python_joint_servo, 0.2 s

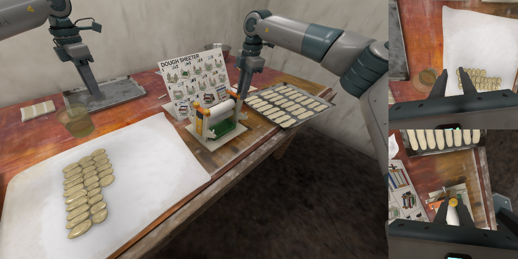R joints 103 26 -93 65 -80 97 -63, 742 -206 178, 0 0 -100, -97 -22 0, 26. L joints 113 48 -96 85 -76 102 -5, 643 361 239, 0 0 -100, -68 -73 0, 35. Torso joints 605. Base. Head 0 42. Camera 141 1 517, 74 0 -67, 0 -100 0
right.servo_j([1.804, 0.450, -1.625, 1.140, -1.401, 1.696, -1.102])
right.gripper.move(0.026)
left.servo_j([1.976, 0.835, -1.675, 1.479, -1.319, 1.783, -0.094])
left.gripper.move(0.035)
torso.move(0.605)
base.move(0.000, 0.000, 0.000)
head.move(-0.001, 0.732)

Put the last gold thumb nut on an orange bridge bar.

right.servo_j([1.818, 0.450, -1.655, 1.144, -1.380, 1.680, -0.448])
right.gripper.move(0.000)
left.servo_j([1.976, 0.836, -1.675, 1.480, -1.320, 1.782, -0.094])
head.move(-0.003, 0.732)
